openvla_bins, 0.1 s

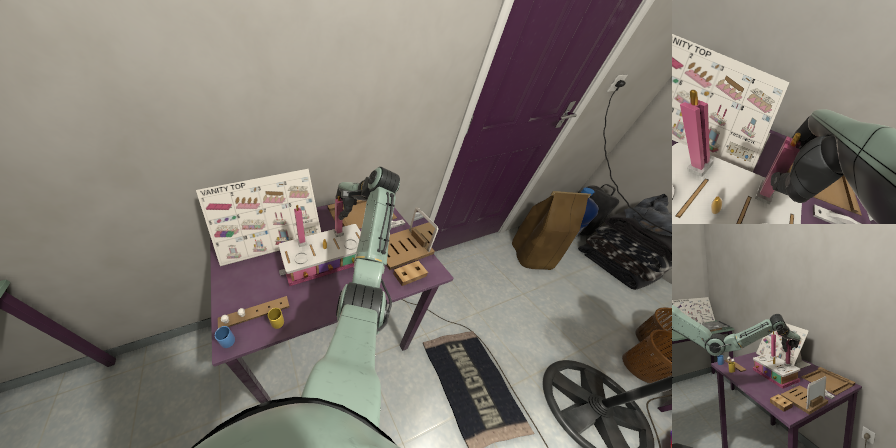R 15 -44 925, -28 70 66, -28 -72 64, 9, tips 20 37 148, 21 76 150, 8 54 76, -13 52 67. Base. Head -23 43. Camera 805, 0 -73 -69

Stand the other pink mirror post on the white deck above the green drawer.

128 128 128 128 128 128 22 128 127 128 128 129 128 128 128 128 128 128 128 128 128 128 128 128
